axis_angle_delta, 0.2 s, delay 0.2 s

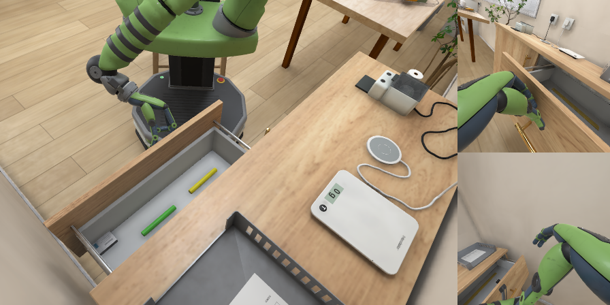R 453 -317 493, 57 47 -68, 77 -58 25, 118, tips 15 -28 141, 23 110 144, 6 110 144. L 631 -83 159, 73 23 -64, 30 -95 0, 14, tips 16 -19 147, 15 -62 143, 6 -34 80. Camera 1145 8 845, -57 13 -81, 6 99 12

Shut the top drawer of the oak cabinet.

right position: 0.0 0.0 0.0; rotation: -0.88 -0.40 -0.25 0.1
left position: 6.9 6.9 0.0; rotation: -0.02 0.30 -0.95 0.4; gripper: 1.6; thumb: -0.1 0.2 -0.1; index: 0.0 -0.7 0.2; middle: 0.0 0.1 0.1
